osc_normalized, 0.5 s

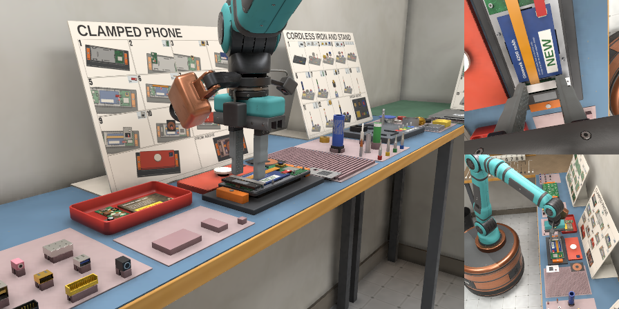R 490 -522 52, 0 0 -100, -98 20 0, 35. Camera 179 99 248, 47 -85 -24, -88 -48 -1

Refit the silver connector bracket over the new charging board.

[0.000, -0.002, -0.098, 0.000, 0.000, 0.000, 0.36]
